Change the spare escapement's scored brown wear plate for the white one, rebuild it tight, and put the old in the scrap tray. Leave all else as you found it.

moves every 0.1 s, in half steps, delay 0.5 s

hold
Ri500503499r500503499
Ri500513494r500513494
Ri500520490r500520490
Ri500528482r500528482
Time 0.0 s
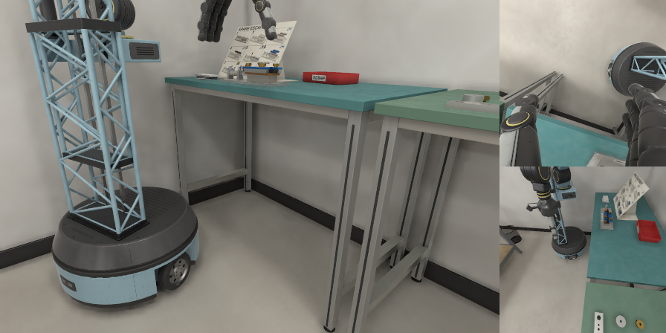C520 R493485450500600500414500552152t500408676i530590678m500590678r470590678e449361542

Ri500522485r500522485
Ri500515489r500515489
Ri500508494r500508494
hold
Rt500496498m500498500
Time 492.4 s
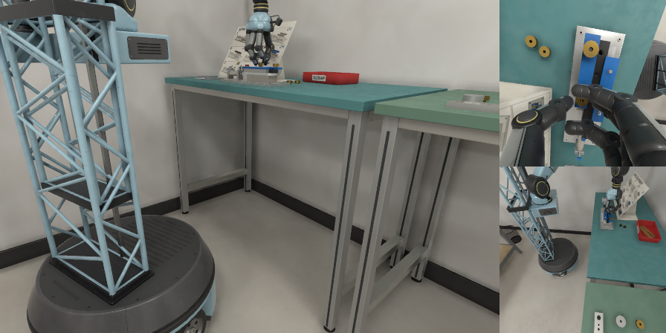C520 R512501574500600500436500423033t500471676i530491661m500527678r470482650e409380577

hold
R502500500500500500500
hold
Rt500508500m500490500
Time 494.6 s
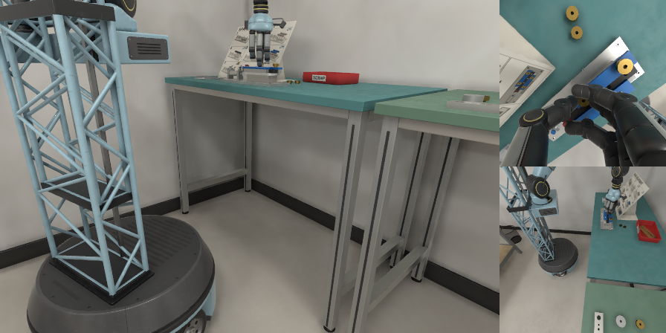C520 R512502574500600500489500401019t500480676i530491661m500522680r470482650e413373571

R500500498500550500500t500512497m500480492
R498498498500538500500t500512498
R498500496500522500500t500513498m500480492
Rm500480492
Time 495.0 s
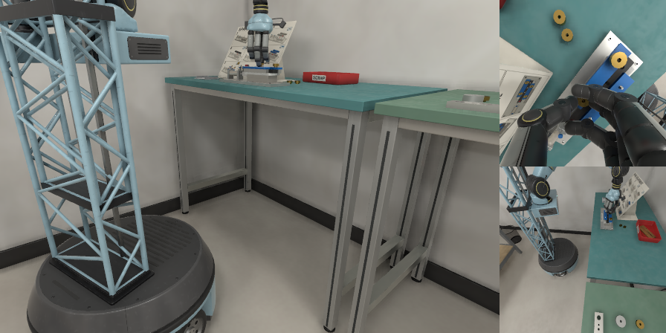C520 R512502575501600500459500409018t500480675i530491661m500520679r470482650e410378575

Rt500515497
R500500498
R498500498500504500500
R498500498500520500500
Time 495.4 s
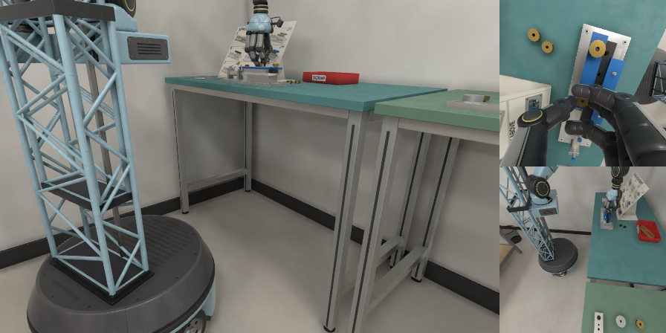C520 R512502575500600500433500426018t500478676i530491661m500519679r470482650e408382578

R498500498500538500500
R498502498500548502500
R498502496500546502500
R498502496498530502500e493520516
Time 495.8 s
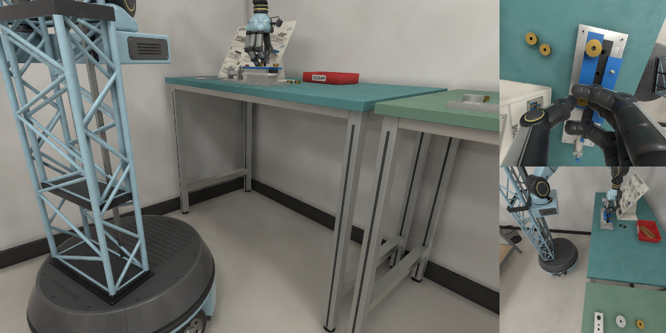C520 R512502575501600500432500427017t500479678i530491661m500519679r470482650e408382578

R498502496498512500500
hold
hold
Rt500482499m500510500
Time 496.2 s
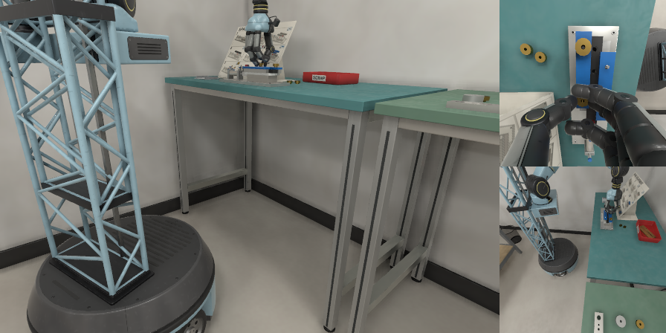C520 R512502575501600501415501447018t500478678i530491661m500519679r470482650e407385581

Rt500482498m500512500
Rt500485496m500512499
Rt500490498m500507500
Rt500501500m500502500
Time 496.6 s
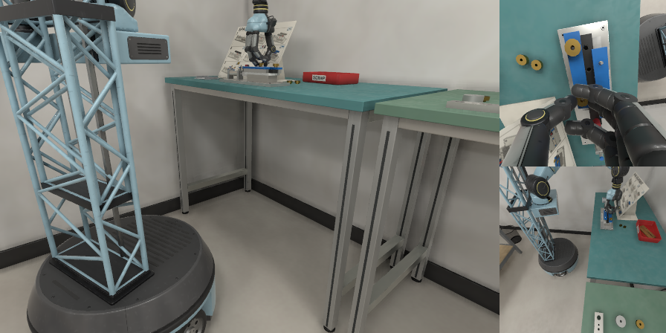C520 R512502575501600500411501455018t500478678i530491661m500519679r470482650e406386582

Rt500504501m500499501
Rt500506501m500496502
Rm500495503
R500500500m500494502
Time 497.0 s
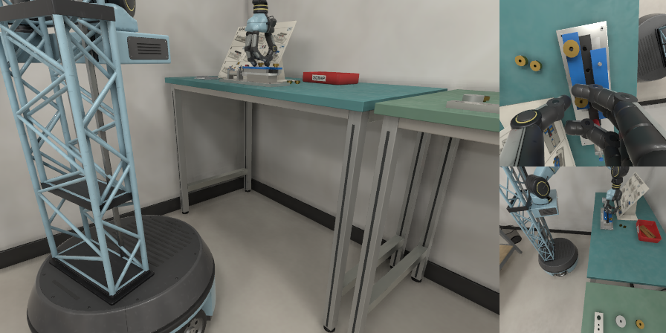C520 R512502574501600500411500455041t500464676i530491661m500528678r470482650e406387582

hold
Rm500499499
Rt500502500m500503498
R500498500500498500500t500503500m500504498
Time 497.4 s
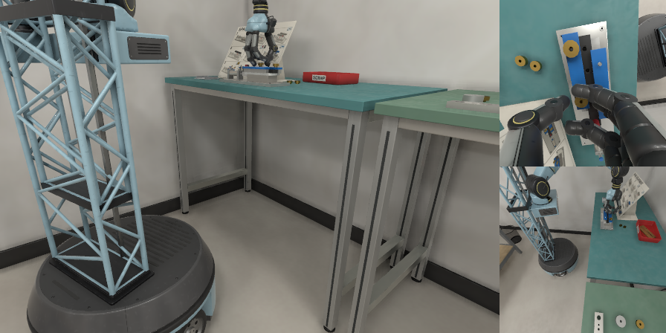C520 R512502574501600500411500455038t500466677i530491661m500527679r470482650e406387582

R500496500500488500500t500503499m500504498
R500494500500470500500m500503499
R500496500500444500500e511472478
R500496500500420500500
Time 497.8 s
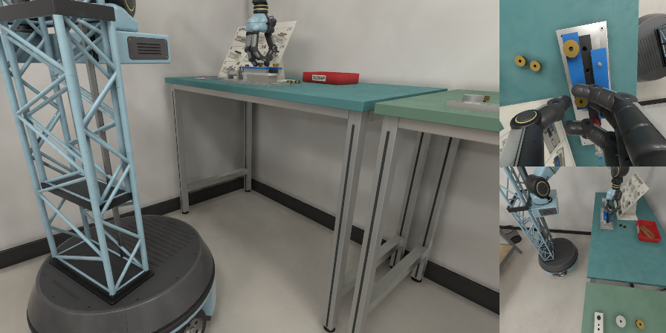C520 R512502574501600500411500455031t500468677i530491661m500522680r470482650e406387582

R500496502500408500500
R500498502500404500500e523458463
R502502502500408500500
R500504502500438500500
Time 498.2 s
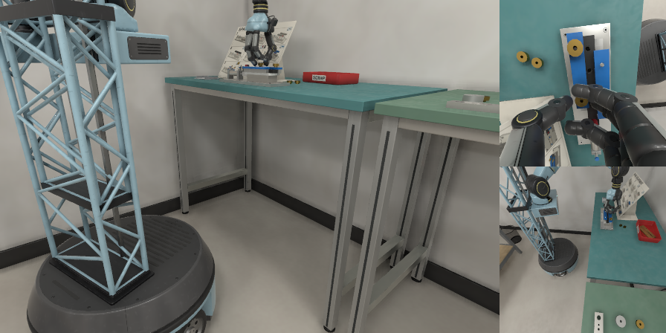C520 R512501574501600500416500446032t500471676i530491661m500525678r470482650e406385581

R500504500
R498504500
hold
hold
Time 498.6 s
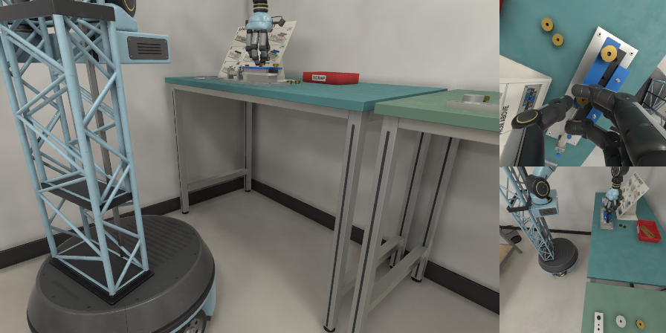C520 R512501575501600500471500404032t500471676i530491661m500526678r470482650e412374572

hold
Rt500508500m500492500
Rm500490500
hold
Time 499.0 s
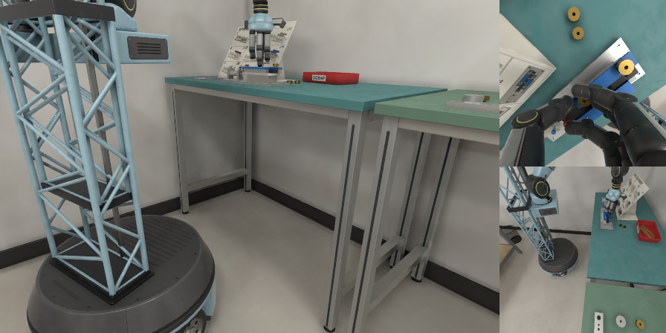C520 R512502575501600500490500401032t500471676i530491661m500526678r470482650e413373571

Rm500489499
Rm500486498
Rt500502500m500485497
Rt500504499m500483495
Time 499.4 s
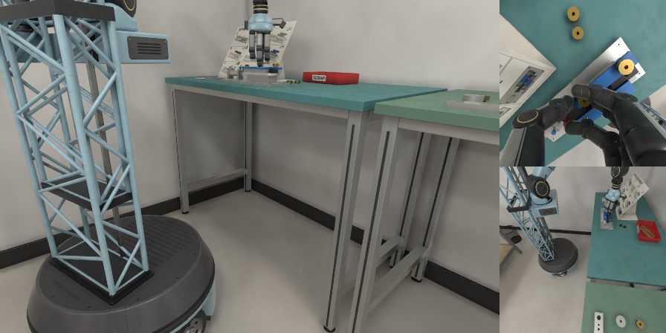C520 R512502575501600500489500401027t500474676i530491661m500524678r470482650e413373571

Rt500506499m500481493
Rt500508498m500480492
Rt500509498
Rt500510497
hold
R502502504500506500500
R500502504500536500500
R500502504500566500500
R500502502502574500500e481538533
R500502502502564500500t500501499m500496498
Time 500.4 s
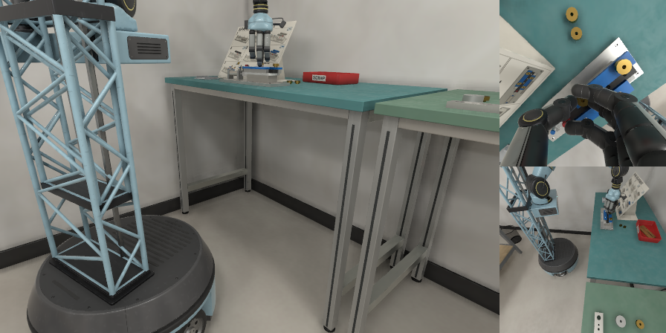C520 R512502574501600500489500401018t500479677i530491661m500519680r470482650e413373571

R500502500500550500500m500494496
R502502496500538500500t500502498m500493496
R502502496500522500500t500503497m500491495
R502500496t500505497m500489495
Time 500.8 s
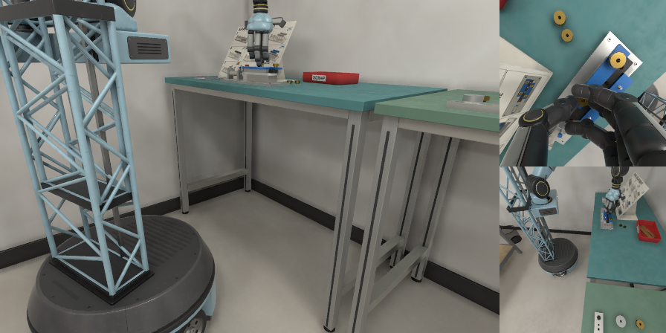C520 R512502574501600500466500406018t500479677i530491661m500520680r470482650e411376574

Rt500507497m500488495
hold
R504498496500504500500
R504498496500520500500
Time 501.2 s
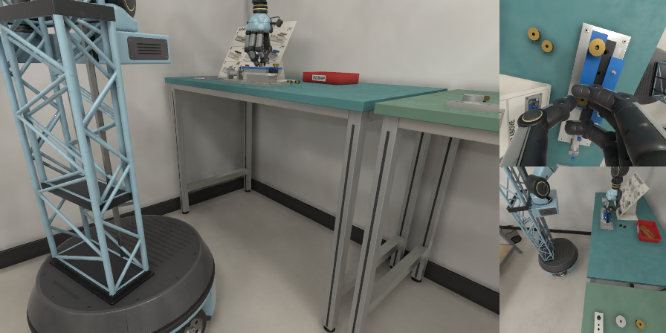C520 R512502575500600500432500426018t500477676i530491661m500518678r470482650e408382578

R504498496500538500500
R502500496498548500500t500503501m500499502
R504500494498546500500t500505501
R504500492500530500500t500508501m500498503
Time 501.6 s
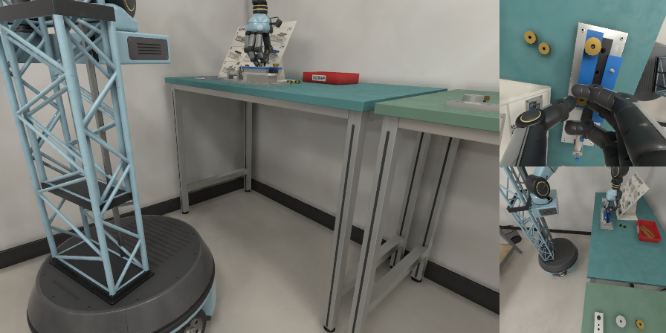C520 R512502575500600500431500428017t500477675i530491661m500517677r470482650e408382578

Rt500512499m500496501
R498502496500504500500t500514497m500493499
Rt500515495m500491496
hold
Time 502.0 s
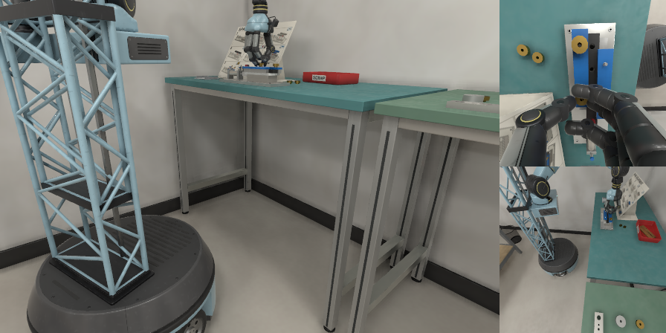C520 R512502575500600500415500447019t500476676i530491661m500518678r470482650e407384581

Rt500488499m500508500
Rt500481498m500513501
Rt500482497m500517502
Rt500483498m500509501
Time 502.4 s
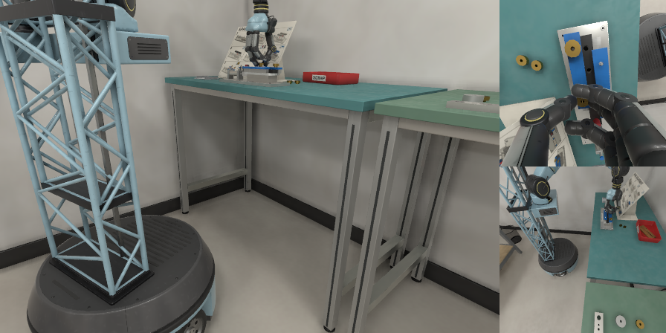C520 R513502575501600500411501455018t500478678i530491661m500519681r470482650e406386582

Rt500496500m500508501
Rt500502502m500507502
Rt500506502
Rm500507503
Rm500506503
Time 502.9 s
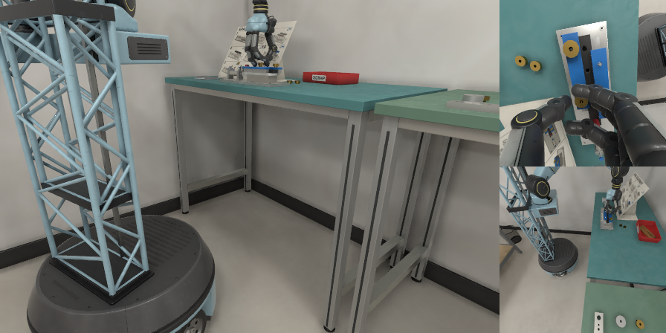C520 R512502574501600500411500455037t500465677i530491661m500525680r470482650e406386582

Rm500505503
hold
hold
Rm500506501
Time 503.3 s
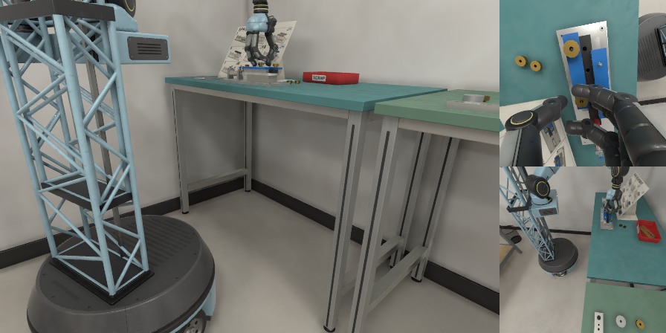C520 R512502574500600500411500455041t500462677i530491661m500526680r470482650e406386582

Rm500507500
Rm500508499
R500500500m500508499
R500496498
R498484498e492498500
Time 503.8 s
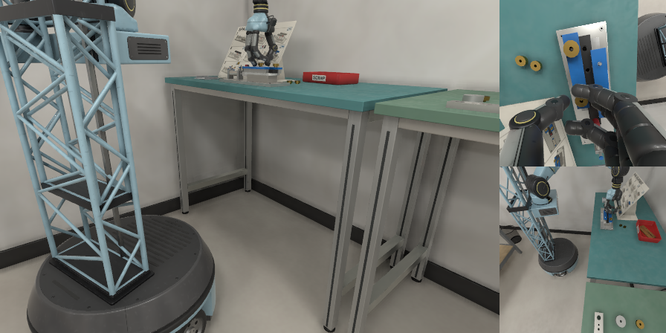C520 R512502574500600500411500455038t500464678i530491661m500525682r470482650e406386582

R500474500t500501499m500500501
R500466500t500503499m500496499
R500468500t500504499
R500480500t500503499m500497498
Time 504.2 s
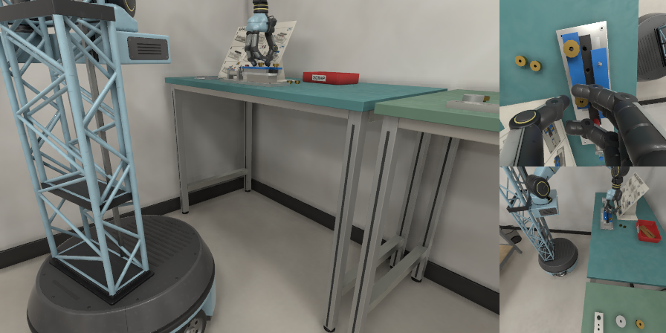C520 R512502574500600500411500455040t500465678i530491661m500527680r470482650e406386582

hold
Rt500502499
hold
Ri500501501m500501500r500501501
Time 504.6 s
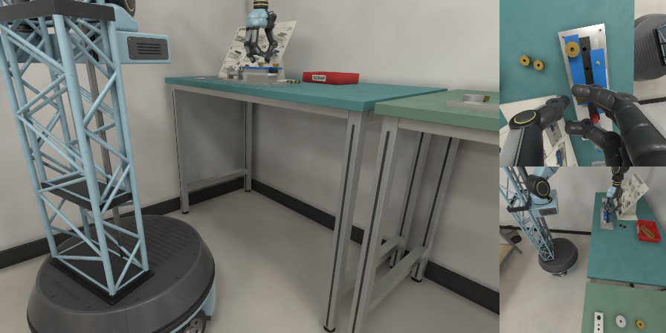C520 R512496574500600500411500455041t500466677i530491661m500530680r470482650e404384580

Rt500491503i500514509m500509502r500512510
Rt500471507i500558523m500529505r500555532
Rt500451504i500608510m500548503r500607526
Rt500448498i500613490m500552497r500625498
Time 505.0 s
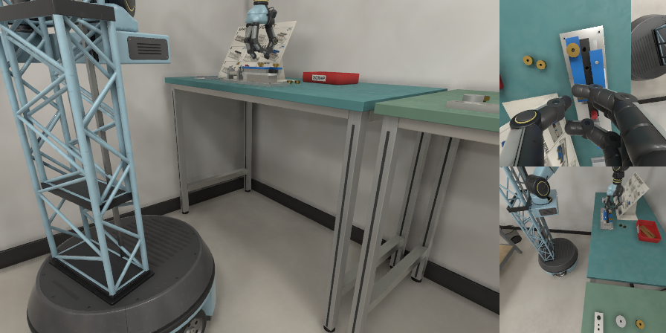C520 R512495574500600500411500455036t500469676i530491661m500528679r470482650e404384580

Rt500462494i500582474m500537494r500594478
Rt500478494m500519495
Ri500513489r500517487
Rt500495498i500509492
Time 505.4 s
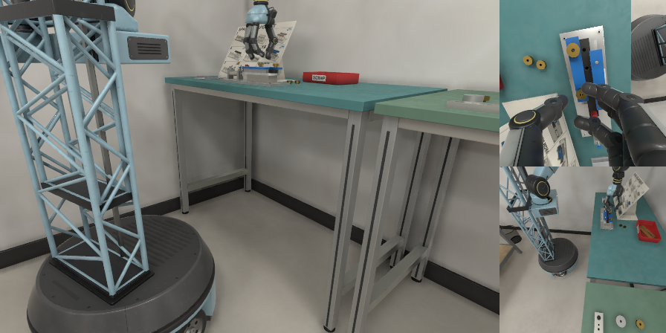C520 R512495574500600500411500455067t500455681i530521679m500545683r470509672e404384580

R502498500t500499499i500507494m500498500
R506492500500496500500t500503499m500495500r500503497
R516486501500490500500t500507500m500491500
R542488502500470500500t500510500m500490500
